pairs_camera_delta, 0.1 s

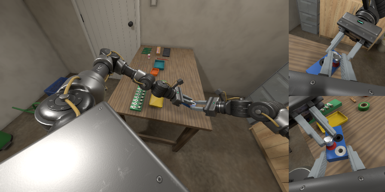R 304 57 610, -65 0 76, 62 -58 53, 44. L 272 30 592, 92 33 24, -10 74 -66, 18. Camera 610, 0 -67 -75

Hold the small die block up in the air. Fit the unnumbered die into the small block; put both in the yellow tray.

R: position x=+0 y=+0 z=+0 rotation rx=+0.1 ry=-0.1 rz=+0.0 grip=-10 | L: position x=+0 y=+3 z=+4 grip=-18
